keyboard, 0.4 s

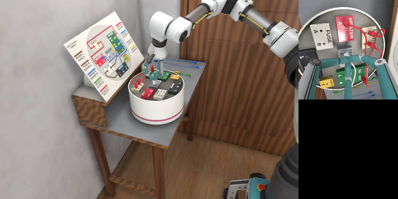R -17 604 940, -14 96 24, -50 -28 82, 0, tips 0 -2 200, 5 4 200, -6 3 201. Base. Camera 1553, -4 61 79, 100 7 0

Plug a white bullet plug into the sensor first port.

> f8 s1 thumb 0 1 0 index -2 -1 -1 middle 2 -1 -1
